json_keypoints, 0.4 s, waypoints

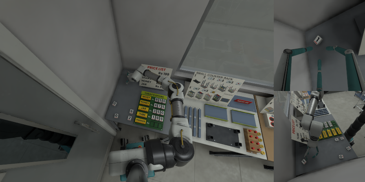R 763 -12 64, 52 22 -83, -77 -32 -56, 56, tips 0 -35 200, 30 17 200, -30 18 200. Base. Camera 45 -14 1155, 45 -5 -89, -12 -99 0
{"arm": {"points": [700.5, -37.6, 163.9, 791.7, 0.4, 85.8, 733.3, -23.9, 43.1], "thumb": [0.0, -34.7, 199.7], "index": [29.8, 17.2, 199.6], "middle": [-29.6, 17.6, 199.7]}, "base": [0.0, 0.0, 0.000]}

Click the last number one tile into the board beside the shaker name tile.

{"arm": {"points": [769.6, -30.0, 145.1, 871.6, -2.9, 76.3, 814.3, -18.3, 27.8], "thumb": [0.0, -34.3, 199.7], "index": [30.2, 17.6, 200.7], "middle": [-28.8, 17.9, 199.3]}, "base": [0.4, 0.7, 0.000]}
